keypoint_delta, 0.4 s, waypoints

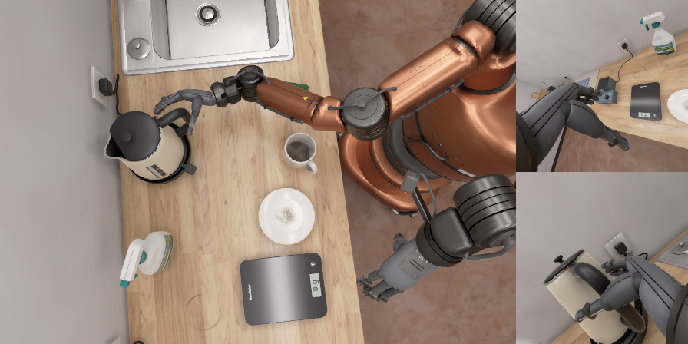R -200 928 256, -55 0 -84, -84 0 55, 81, tips 12 -10 103, 18 88 105, 3 89 106, -10 91 102. L 209 655 -57, 0 100 0, 63 0 78, 81, tips 13 10 103, 18 -89 104, 3 -89 105, -11 -90 102. Camera 1086, 1 99 14, 100 -1 0

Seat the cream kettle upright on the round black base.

R521484534501501499501501499t500500500i500502499m500501500r500500500 L500500500500500500500500501
